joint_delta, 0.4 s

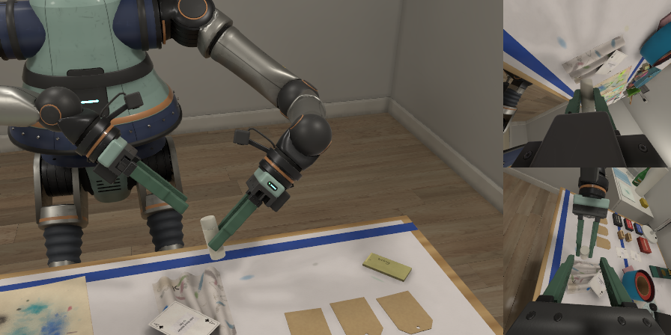R joints 89 15 -93 89 -99 37 -17, 506 141 157, 30 71 -64, 93 -6 36, 50. L joints 45 44 -34 81 97 -78 93, 529 193 90, 17 -73 -66, 93 -11 35, 24. Torso joints 261. Camera 1227 93 623, -85 19 -49, 23 97 -1

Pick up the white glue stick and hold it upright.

R498493500492499499498500 L500500500500500500499476
